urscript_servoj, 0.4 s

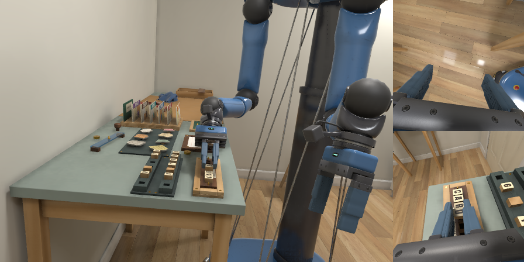R joints -29 -5 102 31 -51 141, 461 97 58, 43 69 -58, 85 -53 0, 21. L joints 39 3 113 7 -98 114, 429 460 86, 31 9 -95, -45 -87 -23, 94. Torso joints 707. Base. Camera 896 736 348, -50 -83 -25, -86 50 7
servoj([-0.5069, -0.0831, 1.7751, 0.5411, -0.8832, 2.4666]) # right
rq_move(199) # right
servoj([0.6789, 0.0551, 1.9697, 0.1308, -1.7173, 1.9980]) # left
rq_move(0) # left
set_torso([0.707])
set_base([0.000, 0.000, 0.0000])

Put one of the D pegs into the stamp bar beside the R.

servoj([-0.5044, -0.0791, 1.6981, 0.5754, -0.8246, 2.4150]) # right
rq_move(255) # right
servoj([0.6773, 0.0587, 1.9635, 0.1296, -1.7162, 1.9992]) # left
set_base([0.000, 0.000, -0.0001])
